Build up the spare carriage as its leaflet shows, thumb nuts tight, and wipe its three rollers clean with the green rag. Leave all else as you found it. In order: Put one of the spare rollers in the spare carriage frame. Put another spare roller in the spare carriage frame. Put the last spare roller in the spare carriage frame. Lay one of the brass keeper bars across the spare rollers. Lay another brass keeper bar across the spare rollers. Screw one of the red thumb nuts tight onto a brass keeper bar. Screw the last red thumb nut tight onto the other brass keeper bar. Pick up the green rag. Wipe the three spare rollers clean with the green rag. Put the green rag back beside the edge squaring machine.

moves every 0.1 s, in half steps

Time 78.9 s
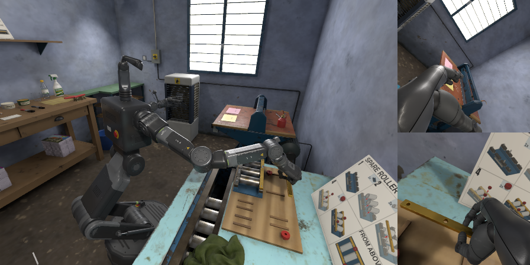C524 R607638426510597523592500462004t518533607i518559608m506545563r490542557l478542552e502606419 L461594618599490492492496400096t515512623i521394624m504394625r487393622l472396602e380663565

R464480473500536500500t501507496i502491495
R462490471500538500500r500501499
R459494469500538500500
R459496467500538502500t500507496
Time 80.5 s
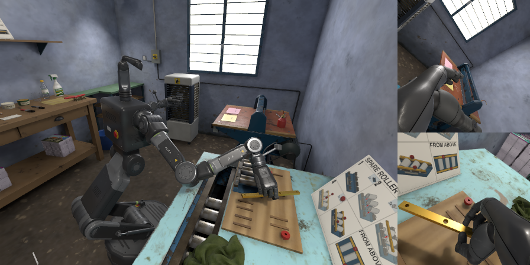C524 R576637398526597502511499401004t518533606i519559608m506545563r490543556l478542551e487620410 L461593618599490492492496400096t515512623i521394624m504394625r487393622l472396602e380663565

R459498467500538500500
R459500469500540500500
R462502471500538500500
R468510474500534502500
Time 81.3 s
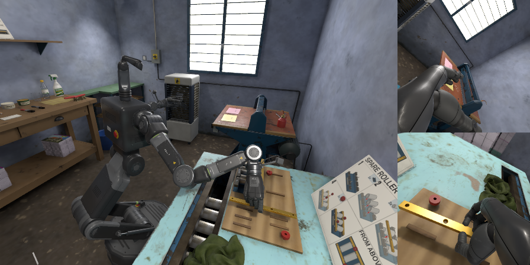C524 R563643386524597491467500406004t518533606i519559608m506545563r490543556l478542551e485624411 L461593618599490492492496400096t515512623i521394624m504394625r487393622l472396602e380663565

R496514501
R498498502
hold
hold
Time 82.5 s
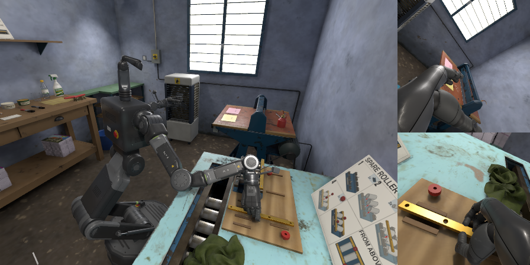C524 R563655386529595490464501407004t518533606i519559608m506545563r490543556l478542551e482630413 L461593618599490492492496400096t515512623i521394624m504394625r487393622l472396602e380663565

Rt500499500i500501500
Rt500498500
Rt500498500i500502500
Rt500497500i500502500
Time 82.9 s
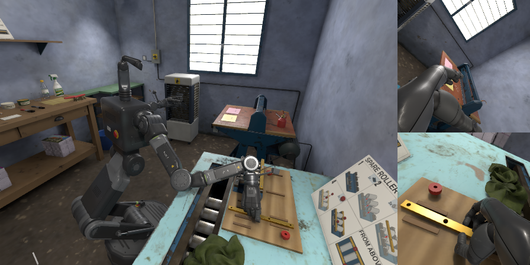C524 R563655386529595490464501407007t518531607i518561609m506545563r490543556l478542551e482631413 L461593618599490492492496400096t515512623i521394624m504394625r487393622l472396602e380663565

Rt499494501i499507499m500500502r500499501l500499501
Rt499495500i499507499m500499506r500499504l500500503
R498498502l500499503
Rm500500506r500499507l501498506
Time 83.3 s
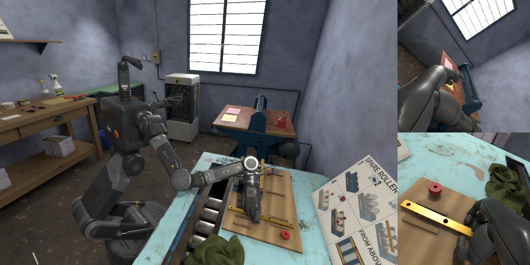C524 R563655386529595490464501407016t517525607i517568608m506544568r490542559l478541554e482631413 L461593618599490492492496400096t515512623i521394624m504394625r487393622l472396602e380663565

Rm500500506
Rr500499505l500500503
Rl500500502
hold
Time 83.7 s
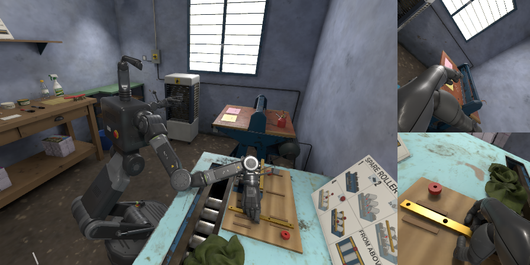C524 R563656386529595490464501407016t517525607i517569608m506544574r490540566l478539559e482631413 L461593618599490492492496400096t515512623i521394624m504394625r487393622l472396602e380663565

hold
R500474502500498502500t501501500i500499500
R500452500501496506500
R502442500501496506500t500501500e516466488
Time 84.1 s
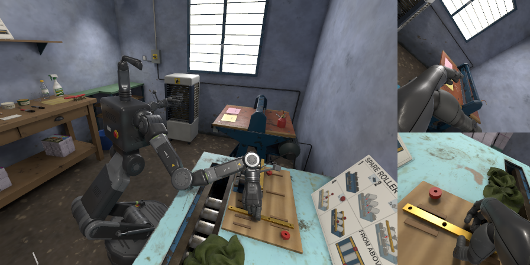C524 R563650386527596491466501406015t517526607i517568608m506544574r490540566l478539559e483629412 L461593618599490492492496400096t515512623i521394624m504394625r487393622l472396602e380663565

R500452500499490506500
R500470500489460508500
R500488500481428509500
R498496498477412507500e424518460
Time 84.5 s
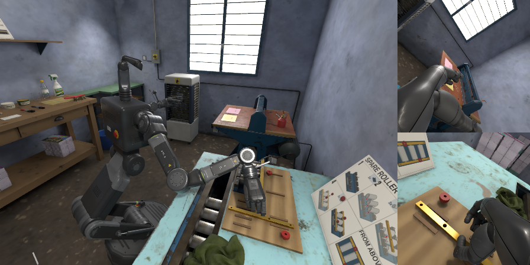C524 R563645386524597491500491400015t517526607i517568608m506544574r490540566l478539559e479627408 L461594618599490492492496400096t515512623i521394624m504394625r487393622l472396602e380663565

R498496498477408507500
R500496500477406507500
R502496500477406507500e425498466
R502498500477406507500
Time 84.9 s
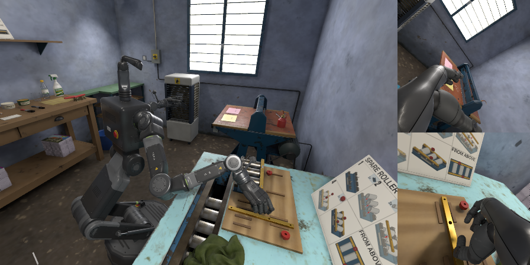C524 R563645385524597491563478425015t517526607i517568608m506544574r490540566l478539559e463628400 L461593618599490492492496400096t515512623i521394624m504394625r487393622l472396602e380663565

R502496502477406507500
R502498502477406507500e451466468
R502498502477406507500
R502498502479410507500
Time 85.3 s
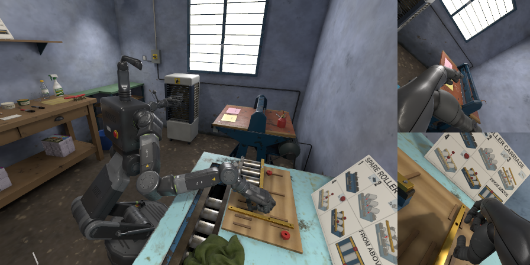C524 R563645385523597491594475477015t517526607i517568608m506544574r490540566l478539559e453621394 L461593618599490492492496400096t515512623i521394624m504394625r487393622l472396602e380663565

R503496504480416505500
R505496503480418505500
R505498503481418507500e545488506
R503496504479412507500e565498517
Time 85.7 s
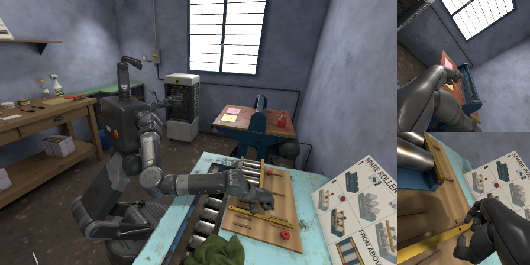C524 R564645385524597491588482544015t517526607i517568608m506544574r490540566l478539559e457615392 L461593618599490492492496400096t515512623i521394624m504394625r487393622l472396602e380663565

R501496506477408507500
R501496506477406507500
R501498506475406509500
R501498506481426507500
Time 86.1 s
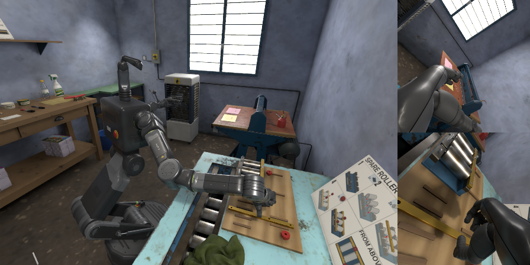C524 R564645386524597491542497591015t517526607i517568608m506544574r490540566l478539559e474608396 L461593618599490492492496400096t515512623i521394624m504394625r487393622l472396602e380663565

R501496504490462503500
hold
hold
R498498502498500500500
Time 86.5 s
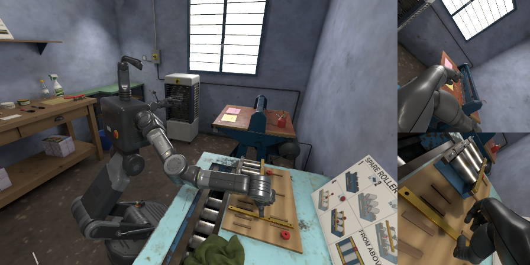C524 R564644386525597492533500594015t517526607i517568608m506544574r490540566l478539559e479604397 L461593618599490492492496400096t515512623i521394624m504394625r487393622l472396602e380663565

hold
hold
hold
R500510502500502502500
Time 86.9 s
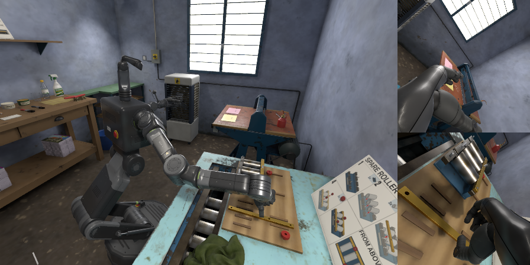C524 R564645386524597491533500594015t517526607i517568608m506544574r490540566l478539559e479604397 L461593618599490492492496400096t515512623i521394624m504394625r487393622l472396602e380663565

R500524502503506506500
R502530502
R500526502
R501524504500502502500
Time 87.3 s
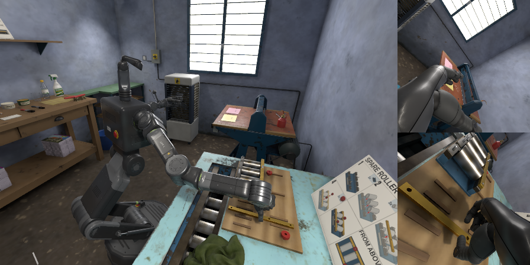C524 R565650386522597492535500594015t517526607i517568608m506544574r490540566l478539559e480605399 L461593618599490492492496400096t515512623i521394624m504394625r487393622l472396602e380663565

R499524504
R499522504
R498520502
R500512502
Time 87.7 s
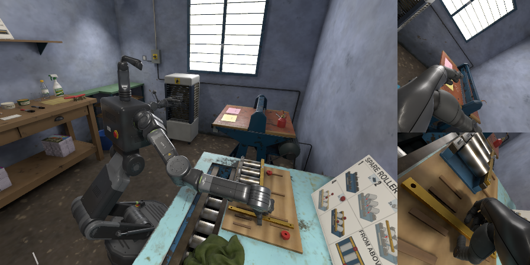C524 R564656386521598492536500593015t517526607i517568608m506544574r490540566l478539559e481607399 L461593618599490492492496400096t515512623i521394624m504394625r487393622l472396602e380663565

hold
hold
R498498502t500502500i500497500
Rt500504500i500495500
Rt501504500
